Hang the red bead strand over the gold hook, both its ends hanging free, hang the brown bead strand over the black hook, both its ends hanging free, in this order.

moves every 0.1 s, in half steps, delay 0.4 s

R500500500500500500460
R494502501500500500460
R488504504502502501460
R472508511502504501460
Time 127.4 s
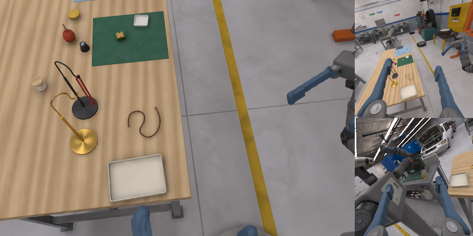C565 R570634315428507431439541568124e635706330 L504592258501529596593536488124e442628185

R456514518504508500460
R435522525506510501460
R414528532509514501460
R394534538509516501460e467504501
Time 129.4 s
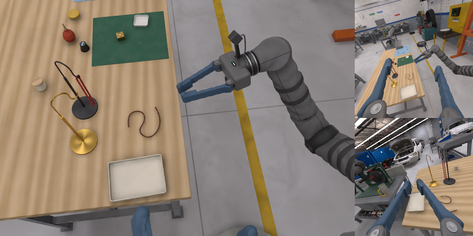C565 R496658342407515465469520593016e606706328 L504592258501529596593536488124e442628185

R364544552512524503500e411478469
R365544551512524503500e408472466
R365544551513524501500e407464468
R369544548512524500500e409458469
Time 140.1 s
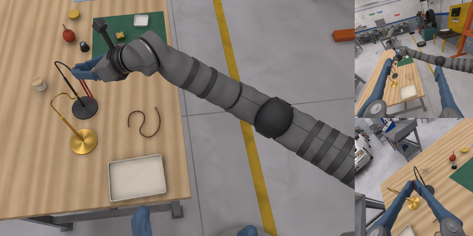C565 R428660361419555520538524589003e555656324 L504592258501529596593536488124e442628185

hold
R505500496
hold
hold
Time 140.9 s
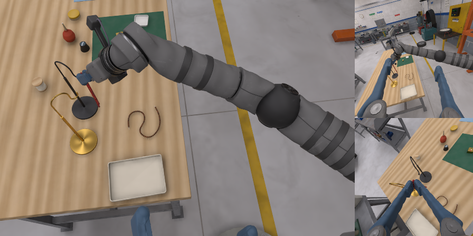C565 R433659356433572521555528579003e553642324 L504592258501529596593536488124e442628185

hold
hold
hold
hold
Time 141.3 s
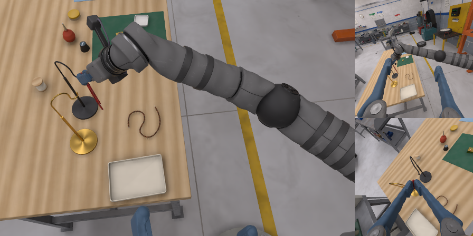C565 R434659356433572521555528579003e553642324 L504592258501529596593536488124e442628185

hold
hold
hold
hold
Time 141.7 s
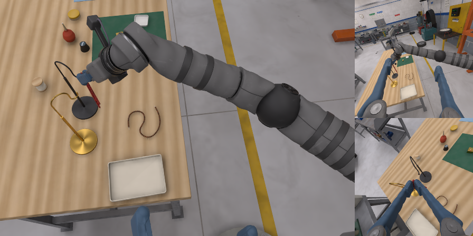C565 R434659356433572521555528579003e553642324 L504592258501529596593536488124e442628185

hold
hold
hold
hold
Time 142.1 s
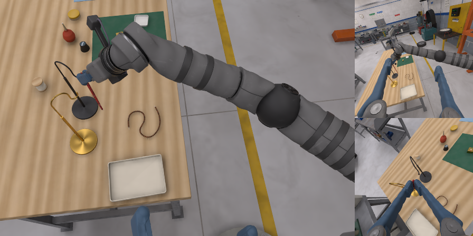C565 R434659356433572521555528579003e553642324 L504592258501529596593536488124e442628185

hold
hold
hold
hold
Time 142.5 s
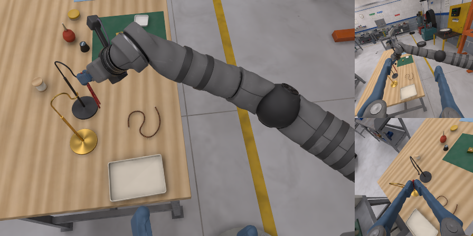C565 R434659356433572521555528579003e553642324 L504592258501529596593536488124e442628185

hold
hold
hold
hold
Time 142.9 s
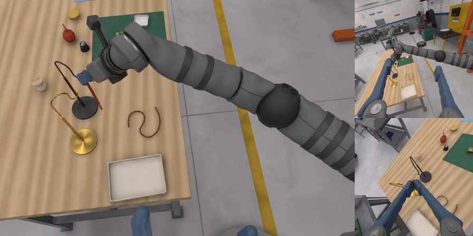C565 R434659356433572521555528579003e553642324 L504592258501529596593536488124e442628185

R497500498
R493500493
R483500485e490478486
R476500478e485470479
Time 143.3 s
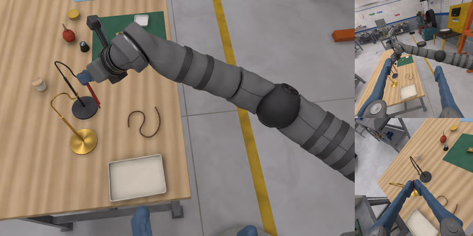C565 R434659356433572521555528579003e553642324 L504592258501529596593536488124e442628185

R467500473e478464470
R466500467e474468463
R472502466e478476467
R479504466e488490481
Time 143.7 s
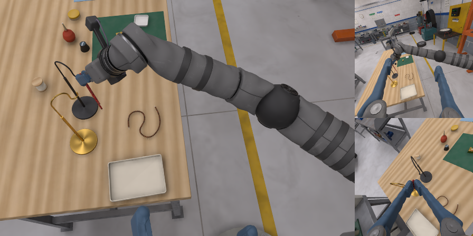C565 R433659355433572521555528579003e552641323 L504592258501529596593536488124e442628185

R494512468
R506520468500500500500
R514528473
R516536477
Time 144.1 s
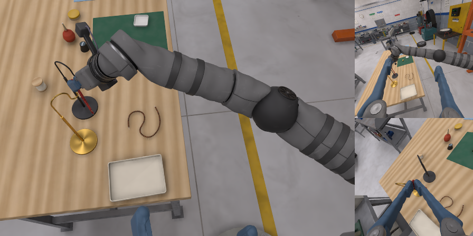C565 R428659351434572521555528579003e549636318 L504592258501529596593536488124e442628185

R512544484e521522527
R507554493
R502558497
R500560500
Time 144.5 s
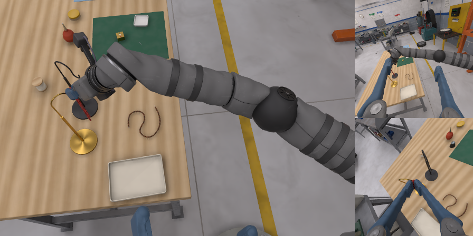C565 R427661345434572521555528579003e550638320 L504592258501529596593536488124e442628185

R500556500
R499550502
R499538502
R499528502
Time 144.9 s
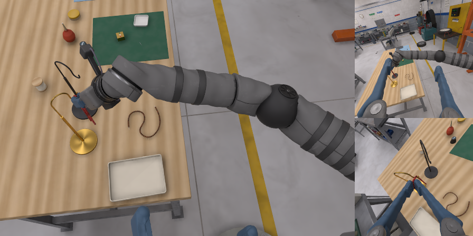C565 R429669343434572521555528579003e553642324 L504592258501529596593536488124e442628185

hold
R500508500
hold
hold
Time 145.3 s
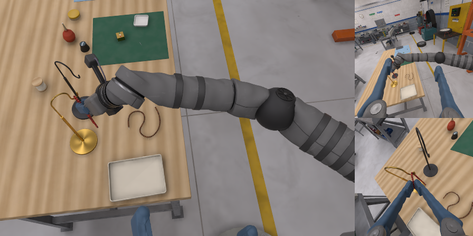C565 R429677343434572521555528579003e554647324 L504592258501529596593536488124e442628185

hold
hold
hold
hold
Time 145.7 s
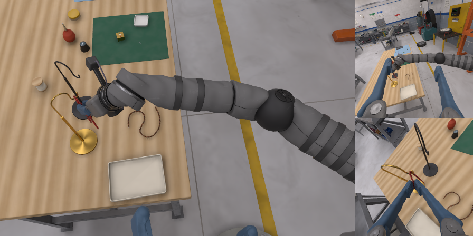C565 R429679343434572521555528579003e554648324 L504592258501529596593536488124e442628185

hold
hold
hold
hold
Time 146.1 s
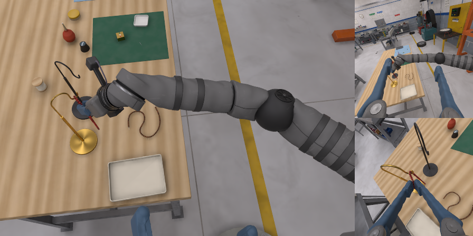C565 R429679343434572521555528579003e554648324 L504592258501529596593536488124e442628185

hold
hold
hold
hold
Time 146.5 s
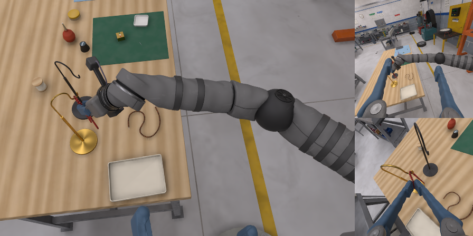C565 R429679343434572521555528579003e554648324 L504592258501529596593536488124e442628185

hold
hold
hold
hold
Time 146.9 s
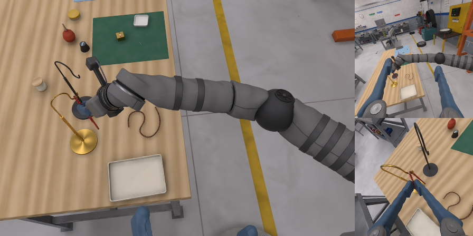C565 R429679343434572521555528579003e554648324 L504592258501529596593536488124e442628185

hold
hold
hold
hold
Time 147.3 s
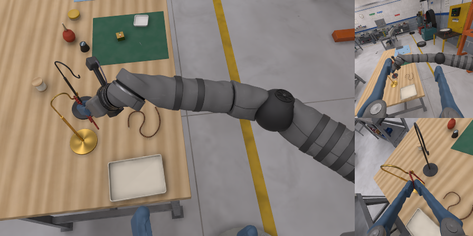C565 R429679343434572521555528579003e554648324 L504592258501529596593536488124e442628185

hold
hold
hold
hold
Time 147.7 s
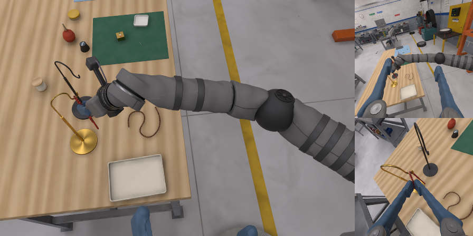C565 R429679343434572521555528579003e554648324 L504592258501529596593536488124e442628185

hold
hold
hold
R500500500500500500527
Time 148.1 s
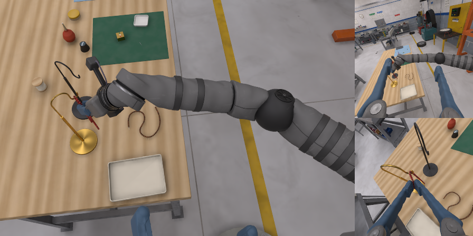C565 R429679343434572521555528579003e554648324 L504592258501529596593536488124e442628185

hold
hold
hold
hold
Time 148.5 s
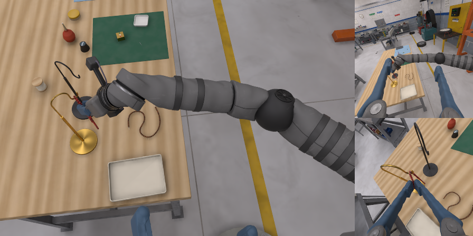C565 R429679343434572521555528579003e554648324 L504592258501529596593536488124e442628185

hold
hold
hold
hold
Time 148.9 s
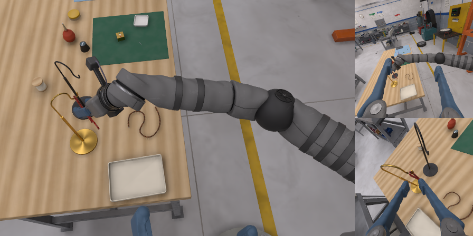C565 R429679343434572521555528579027e554648324 L504592258501529596593536488124e442628185

hold
hold
R504500500
R512500500
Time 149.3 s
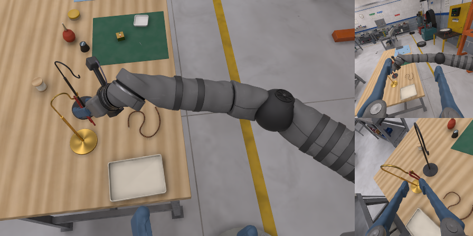C565 R429679343434572521555528579030e554648324 L504592258501529596593536488124e442628185

R523504500501500498500
R534508502500498496500
R547518501501496491500
R557528503502492485500
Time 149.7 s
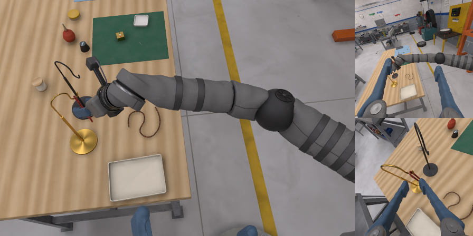C565 R429679343434572521555528579030e554648324 L504592258501529596593536488124e442628185

R564544500502488478500
R565556498503482469500
R565566498503478464500
R563570497504476460500
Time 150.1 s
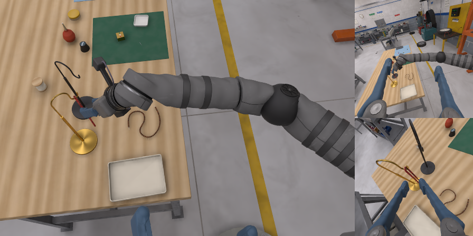C565 R434681343435573521555526580030e558649328 L504592258501529596593536488124e442628185

R563574497504472460500
R561572496504470460500
R560572495503468462500
R559570496502468463500
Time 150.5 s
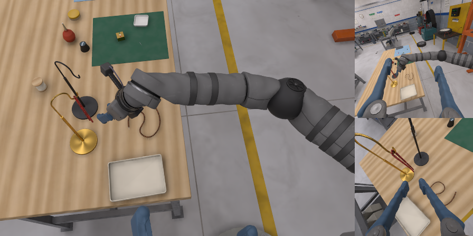C565 R444690343446582517550516585030e562649333 L504592258501529596593536488124e442628185

R557568495502466463500
R557566495501466465500
R555566494499464467500
R553568495498464468500
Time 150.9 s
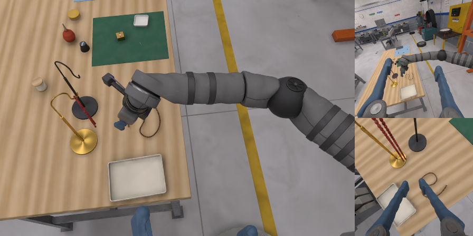C565 R454701343462592511538504592030e562648333 L504592258501529596593536488124e442628185

R547570496497464467500
R540568496496466469500
R530562497495470474500
R520554498498476477500
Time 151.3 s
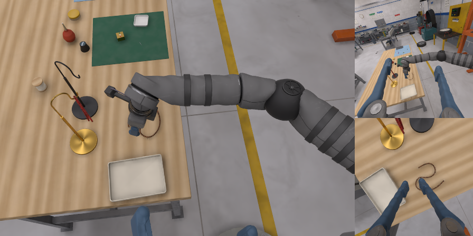C565 R463712342478597506520498598030e561649331 L504592258501529596593536488124e442628185

R511542497496482483500
R506530499498488487500
R503518499
hold
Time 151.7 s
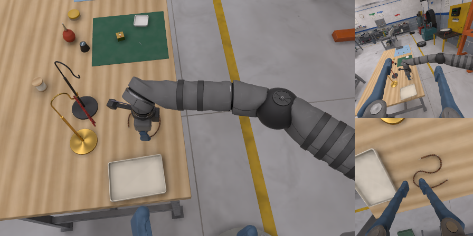C565 R469722342493600501502499600030e556651327 L504592258501529596593536488124e442628185

hold
hold
hold
R498502499
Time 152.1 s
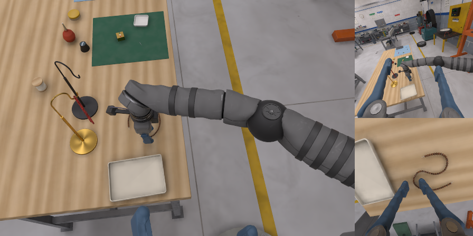C565 R470727342500600500495500600030e550653319 L504592258501529596593536488124e442628185

R496506500
R496510500
R496514500
R497516501
R499516502
R499516502
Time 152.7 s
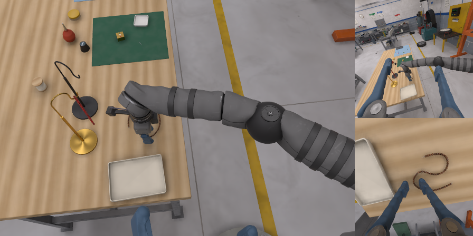C565 R470728342500600500495500600030e550653319 L504592258501529596593536488124e442628185

R500516500
R500516500
R500500500
hold
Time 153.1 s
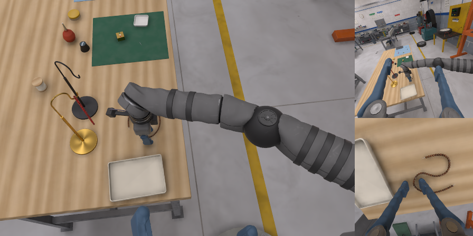C565 R469730342500600500495500600030e548654316 L504592258501529596593536488124e442628185

hold
hold
hold
hold
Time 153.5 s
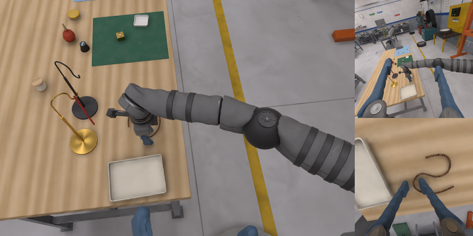C565 R469731342500600500495500600030e548655316 L504592258501529596593536488124e442628185

R500500500500500500470
R500504500
R500506500
hold
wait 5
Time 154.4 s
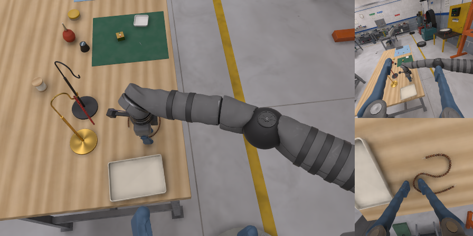C565 R469731342500600500495500600025e548655316 L504592258501529596593536488124e442628185

hold
R500494500500498500500
R500488500501496503500
R497474501503494507500
R496462502504492509500
R491446506506490513500
R486434508508486517500
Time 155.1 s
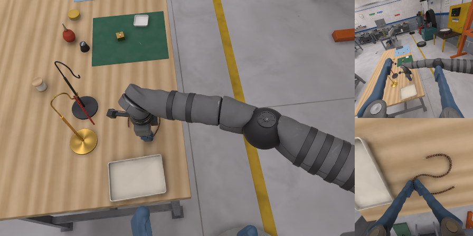C565 R469731342500600500494500600002e548655316 L504592258501529596593536488124e442628185

R478420512511480521500
R472412515513476525500
R464406520515474528500
R459404524517472529500
